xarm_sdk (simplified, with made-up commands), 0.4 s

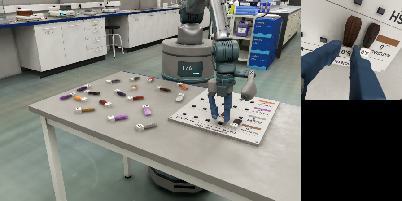R 746 83 43, 6 9 -99, 48 87 11, 25. Base. Camera 1616 -144 478, -92 -6 -39, -6 100 0
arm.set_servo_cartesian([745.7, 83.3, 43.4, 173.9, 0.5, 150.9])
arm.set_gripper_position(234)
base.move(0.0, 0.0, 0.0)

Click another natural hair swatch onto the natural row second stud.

arm.set_servo_cartesian([744.9, 82.5, 39.9, 174.7, 0.4, 150.4])
arm.set_gripper_position(0)
